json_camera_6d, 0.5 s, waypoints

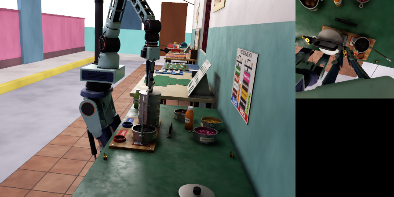R 8 -85 1427, -6 96 26, 38 26 -89, 14. Base. Camera 548, 5 -97 -25
{"arm": {"position": [0.008, -0.085, 1.427], "rotation": [0.922, -0.049, 0.385, 0.384, 0.260, -0.886], "gripper": 0.014}, "base": [0.000, 0.000, 0.000]}

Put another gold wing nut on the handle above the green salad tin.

{"arm": {"position": [0.007, -0.077, 1.429], "rotation": [0.917, -0.048, 0.397, 0.396, 0.256, -0.882], "gripper": 0.001}, "base": [0.000, 0.000, 0.000]}
